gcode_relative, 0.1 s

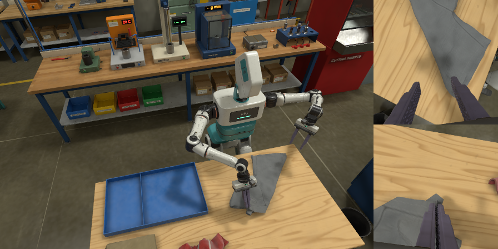R 641 -169 117, 46 5 -89, 3 -100 -5, 4. L 378 283 202, 17 -30 -94, -87 -50 0, 60. Base. Camera 1160 -601 1386, -70 14 -70, 24 97 -4

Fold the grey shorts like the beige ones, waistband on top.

T1 G91 G1 X-4.3 Y3.1 Z11.6 A0.8 B-1.0 C1.0 S5.5
